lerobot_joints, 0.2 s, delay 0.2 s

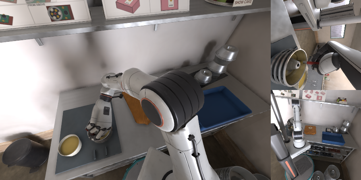R joints -62 30 100 -99 -113 19, 95 489 1038, -57 44 -70, -65 -76 5, 7, tips 20 52 176, 34 80 178, 9 81 179, -14 62 79, -31 60 72. Torso joints 583. Base. Head 26 50. Camera 9 193 1645, 58 28 -77, 44 -90 0
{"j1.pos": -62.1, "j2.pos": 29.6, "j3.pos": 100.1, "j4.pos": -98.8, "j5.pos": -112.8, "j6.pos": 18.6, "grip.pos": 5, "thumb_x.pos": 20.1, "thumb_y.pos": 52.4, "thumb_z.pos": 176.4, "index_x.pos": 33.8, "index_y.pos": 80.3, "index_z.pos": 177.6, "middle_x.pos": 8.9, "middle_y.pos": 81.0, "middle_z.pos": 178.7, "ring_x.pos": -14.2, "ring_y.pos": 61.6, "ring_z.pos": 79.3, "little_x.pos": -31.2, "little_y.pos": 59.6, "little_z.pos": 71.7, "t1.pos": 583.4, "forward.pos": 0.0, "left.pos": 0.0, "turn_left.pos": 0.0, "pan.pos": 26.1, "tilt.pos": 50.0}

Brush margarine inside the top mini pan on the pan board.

{"j1.pos": -62.3, "j2.pos": 38.2, "j3.pos": 85.9, "j4.pos": -95.0, "j5.pos": -118.5, "j6.pos": 25.7, "grip.pos": 0, "thumb_x.pos": 22.8, "thumb_y.pos": 75.2, "thumb_z.pos": 168.7, "index_x.pos": 30.8, "index_y.pos": 69.4, "index_z.pos": 173.7, "middle_x.pos": 8.6, "middle_y.pos": 70.1, "middle_z.pos": 173.8, "ring_x.pos": -14.2, "ring_y.pos": 61.8, "ring_z.pos": 79.2, "little_x.pos": -31.1, "little_y.pos": 59.6, "little_z.pos": 71.4, "t1.pos": 583.5, "forward.pos": 0.0, "left.pos": 0.0, "turn_left.pos": 0.0, "pan.pos": 26.1, "tilt.pos": 50.0}
